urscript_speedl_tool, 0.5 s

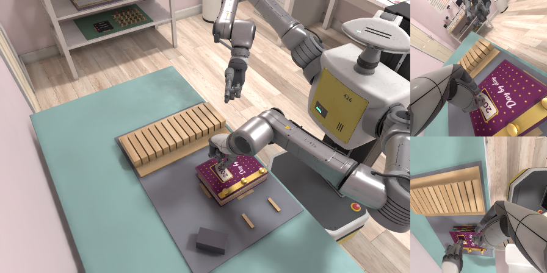R 79 696 801, -22 18 -96, 4 98 17, 0, tips 17 39 134, 17 63 135, 7 47 80, -11 43 71. L 57 779 581, -11 99 -13, 50 -6 -87, 0, tips 17 -42 133, 17 -61 135, 7 -48 68, -12 -47 60. Base. Camera 853, 0 75 67, 100 -1 0

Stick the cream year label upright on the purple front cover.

speedl(in_tool([0.001, 0.000, 0.000, 0.00, 0.00, 0.00]), a=5) # right
rq_move(255) # right
set_thumb([0.000, 0.000, 0.000]) # right
set_index([0.000, 0.000, 0.000]) # right
set_middle([0.000, 0.000, 0.000]) # right
set_ring([0.000, 0.000, 0.000]) # right
speedl(in_tool([-0.004, -0.002, -0.016, -0.33, 0.04, 0.06]), a=5) # left
rq_move(255) # left
set_thumb([0.000, 0.000, 0.000]) # left
set_index([0.000, 0.000, 0.000]) # left
set_middle([0.000, 0.000, 0.000]) # left
set_ring([0.000, 0.000, 0.000]) # left
set_base([0.000, 0.000, 0.000])
